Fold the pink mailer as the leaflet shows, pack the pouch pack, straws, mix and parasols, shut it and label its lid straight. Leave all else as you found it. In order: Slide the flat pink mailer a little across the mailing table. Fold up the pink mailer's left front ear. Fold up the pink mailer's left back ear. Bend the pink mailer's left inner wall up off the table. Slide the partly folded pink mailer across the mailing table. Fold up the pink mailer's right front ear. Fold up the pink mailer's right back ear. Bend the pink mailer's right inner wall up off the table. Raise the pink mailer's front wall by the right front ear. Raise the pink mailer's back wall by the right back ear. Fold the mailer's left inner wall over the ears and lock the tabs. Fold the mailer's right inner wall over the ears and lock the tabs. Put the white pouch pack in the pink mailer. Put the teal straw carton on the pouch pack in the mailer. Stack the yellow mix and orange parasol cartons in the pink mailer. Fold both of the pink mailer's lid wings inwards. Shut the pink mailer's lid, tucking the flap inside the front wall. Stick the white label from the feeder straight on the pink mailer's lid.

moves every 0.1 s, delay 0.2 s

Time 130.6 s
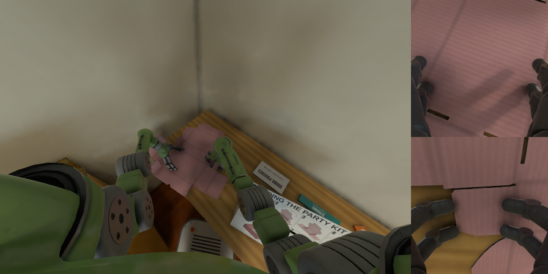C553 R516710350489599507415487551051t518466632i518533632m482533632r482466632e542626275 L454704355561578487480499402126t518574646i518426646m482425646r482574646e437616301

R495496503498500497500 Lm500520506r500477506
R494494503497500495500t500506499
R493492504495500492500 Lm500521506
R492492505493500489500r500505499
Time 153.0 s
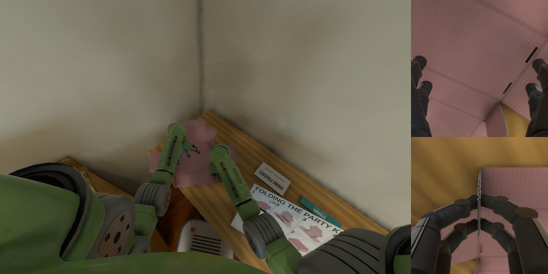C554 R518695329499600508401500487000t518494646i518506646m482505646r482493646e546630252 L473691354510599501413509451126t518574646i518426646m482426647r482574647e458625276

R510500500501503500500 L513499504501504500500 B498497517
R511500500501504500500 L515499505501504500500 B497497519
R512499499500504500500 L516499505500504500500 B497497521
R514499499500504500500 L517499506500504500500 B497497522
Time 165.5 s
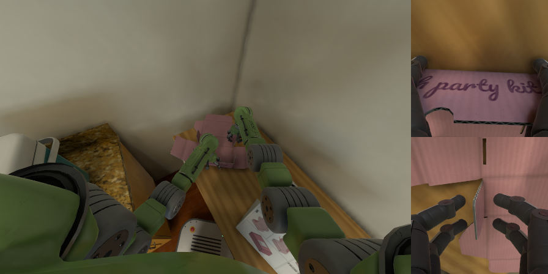C554 R551690385502600509401500516034t518476646i518525646m482526647r482475646e551607306 L505702345500600502401500511126t519574646i518426646m482425646r482575646e469629277

R499500501 Lm500506502
hold
Lr500490503
R500501500
hold
Lm500507503
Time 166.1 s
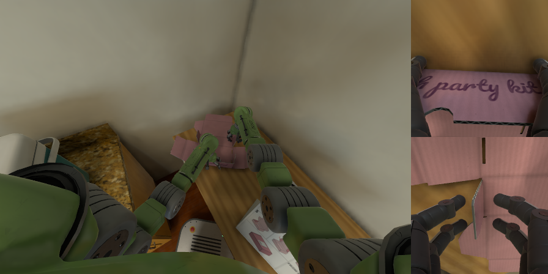C554 R550690386502600509401500516034t518476646i518525646m482526647r482475646e551607306 L505702345500600502401500511126t519574646i518426646m482425646r482575646e469629277

Rm500493501r500506501 Lr500489504
Rm500486496r500514496
Rm500486496r500514496
Rm500486495r500514495 Lm500508503
Rm500487494r500513494 Lr500488504
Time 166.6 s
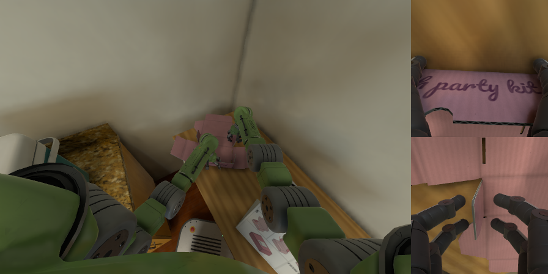C554 R550690386502600509401500516034t518476646i518525646m482517645r482483645e551607306 L505702345501600502401500511126t519574646i518426646m482425646r482575646e469629277

Rm500487494r500513494 Li500500501r500488505
Rm500488493r500512493
Rm500488493r500512493 Li500501501r500487505
Rr500512493 Lm500508504
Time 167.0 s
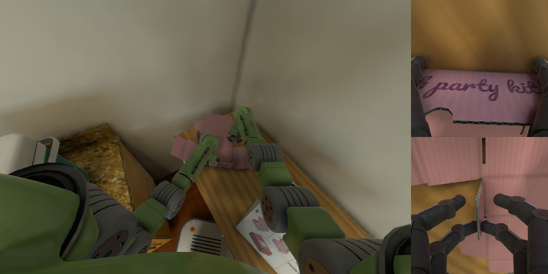C554 R550690386502600509401500516034t518476646i518525646m482507641r482493641e551607306 L505702345501600502401500511126t519574646i518425647m482425646r482575646e469629277

Lm500509503
Li500502500
Lm500509503r500486504
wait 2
R499498499
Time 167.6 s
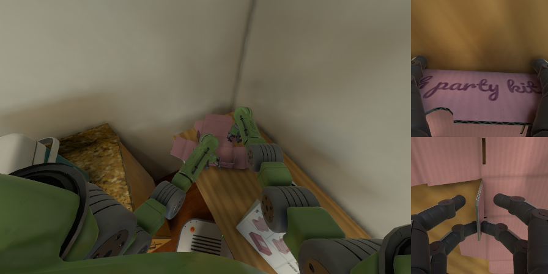C554 R550690386501600509401500516034t518476646i518525646m482507641r482493641e551607306 L505702345500600502401500511126t519574646i518427647m482425646r482575646e469629277

R499497497500499500500 Lm500510504r500486505
R498495494
R497494490
R496494487
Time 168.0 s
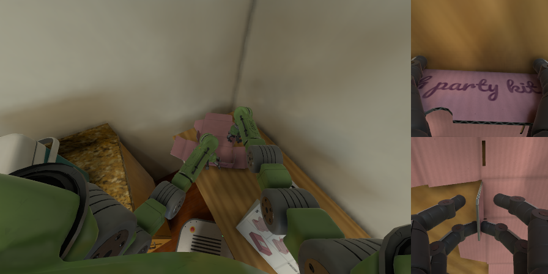C554 R550689384501600509401500515034t518476646i518525646m482507641r482493641e551608304 L505702345500600502401500511126t519574646i518427647m482425646r482575646e469629276

R495494485 Lm500511504r500485505
R494495483 Li500499500
R494497481
R495499480
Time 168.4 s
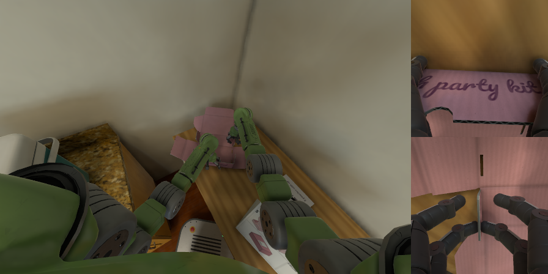C554 R548686379501600509401500515034t518476646i518525646m482507641r482493641e550613296 L505702345500600502401500511126t519574646i518427647m482425646r482575646e468629276

R496501479
R496504479 Lr500484505
R496506479 Lm500512504
R497508480
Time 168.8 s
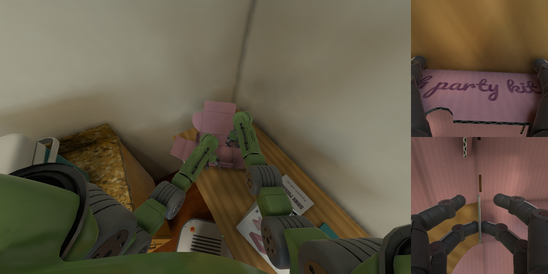C554 R546686371501600509401500515034t518476646i518525646m482507641r482493641e549618288 L505702345500600502401500511126t519574646i518426647m482425646r482575646e468629277

R497510482 Li500501499
R497511484
R497512486
R498512488
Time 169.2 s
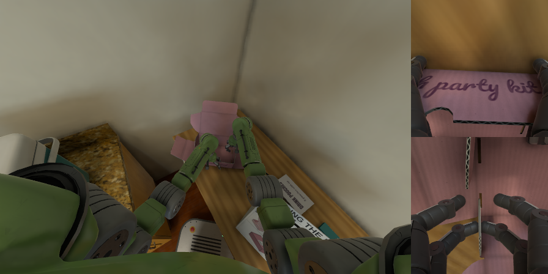C554 R545689364502600509401500515034t518476646i518525646m482507640r482493640e549622281 L505702345500600502401500511126t519574646i518427647m482425646r482575646e469629277

R498511490 Li500498500r500483505
R498511492 Lm500513503
R499509495
hold
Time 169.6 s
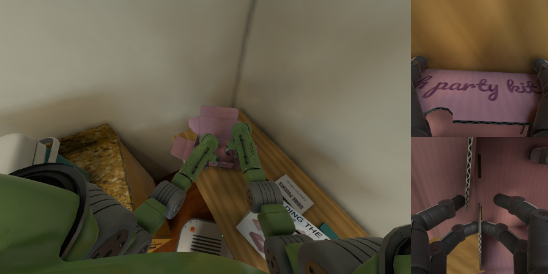C553 R545692360501600510401500515034t518476646i518525646m482507640r482493640e549624278 L505702345500600502401500511126t519574646i518426646m482425646r482575646e469629277

R500504498 Lm500513504
hold
Lm500513505
Rt500505500i500492500
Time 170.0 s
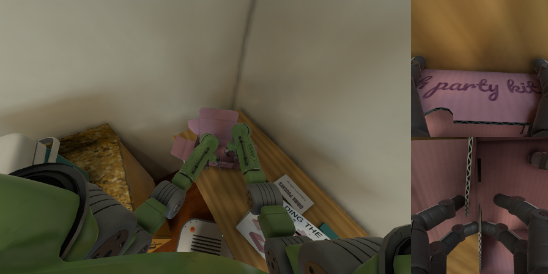C553 R545693360501600509401500515034t518476646i518525646m482507640r482493640e549624277 L505702345500600502401500511126t519574646i518425646m482426646r482575646e469629277

Rt500512501i500487497 Lr500482505
Rt500512501i500486496
Rt500513499i500486495 Li500501501
Ri500488495 Lm500514505
Rt500506499i500489496 Lr500482506
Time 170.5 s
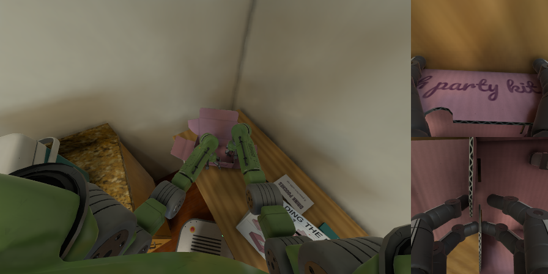C553 R545693360501600509401500515011t518486647i518513644m482507640r482493640e549624277 L505702345500600502401500511126t519574646i518425646m482425646r482574646e469629277

Ri500490496
Rt501506499i500490496
Li500501500
hold
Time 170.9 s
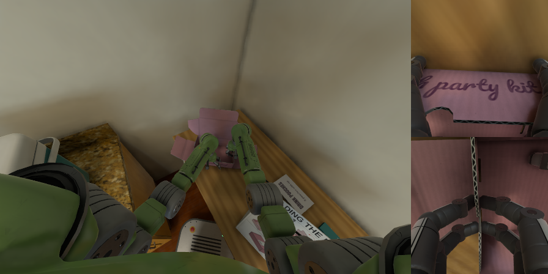C553 R545693360501600509401500515000t518491647i518506641m482507640r482493640e549624277 L505702345500600502401500511126t519574646i518426647m482426647r482574647e469629277

Rt500505497 Li500501500
Rt500507495 Lr500482505
Rt499510493
R500504499t500502499i500508504m500510506r500490506
R500505499t500504499i500504503m500506505r500494505
R500506500t500505499i500500501m500502503r500498503
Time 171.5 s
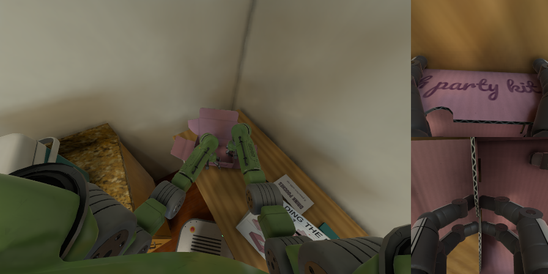C553 R545693360502600509401500515000t518492646i518507642m482507641r482492641e549624278 L505702345500600502401500511126t519574646i518427647m482426647r482574647e469629277

R500506501t500503499i500494498
R500507501 Li500499500r500482505
R500509500t500502500i500493498
R500509500m500499500
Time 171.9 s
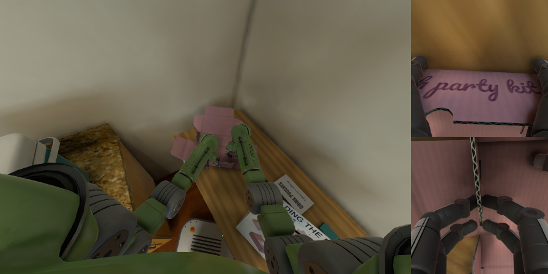C553 R545695360501600509401500515000t518494645i518509644m482510644r482490644e549625278 L505702346500600502401500511126t519574646i518426647m482426647r482574647e469629277

R500508500
R500507500t500504499i500494498m500499500r500501500
R500506500
R500505500
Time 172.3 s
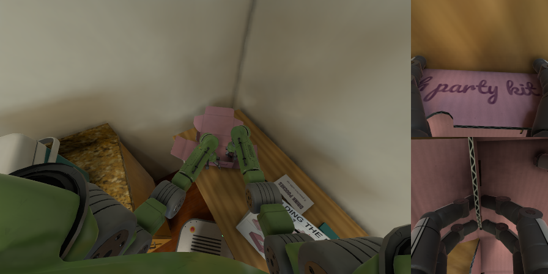C553 R545698360501600509401500515000t518493647i518508644m482509644r482490644e549625278 L505702346500600502401500511126t519574646i518426647m482426647r482574647e469629277

hold
Lm500514505
R500503499
hold
Rt500503499i500496498 Lm500515504
Rt500501500i500498500 L499509497497500501500
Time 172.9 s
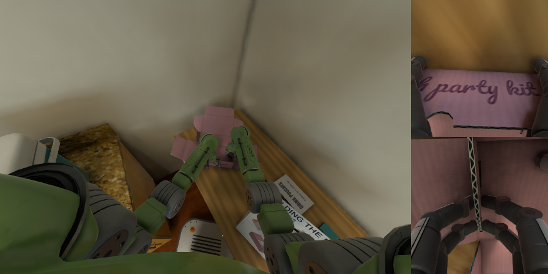C553 R545698360501600509401500515000t518493647i518508644m482509644r482491644e549625279 L505702346500600502401500511126t519574646i518426647m482426647r482574647e469629277

Rt500499500i500501500 L499508498495500501500
Rt500499500m500502500r500498500 L499508498495499501500
Rt500498500i500502500m500503500r500497500 L499508497495499501500
R501499500t500498500i500503500m500504500r500496500
R504497501t500494500i500506501m500506501r500494501
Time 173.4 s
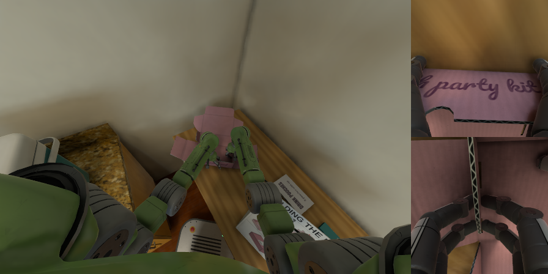C553 R545699359501600509401500515002t518491647i518509644m482510644r482490644e549625278 L505701345500600499401500511126t519574646i518426647m482426646r482573647e470628279

R506490508t500487500i500513502m500513502r500487502 Lr500483505
R507483517t500485499i500515502m500515502r500485502 Li500500499
R506480522m500511502
R505480522i500506501m500505501r500495501
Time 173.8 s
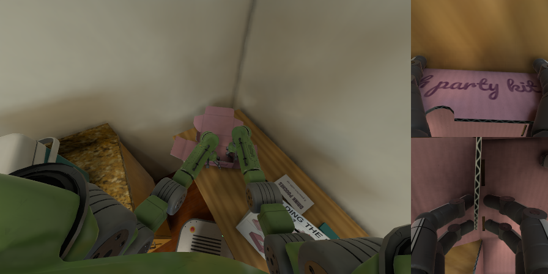C553 R547696362501600509401500515019t518482647i518517645m482518645r482481645e550623281 L505701346500600498401500511126t519574646i518426647m482426646r482573647e470628280

R504481522 Lm500514505
R504484523 Lr500484505
R504490525
R504496524 L498509497i500498500
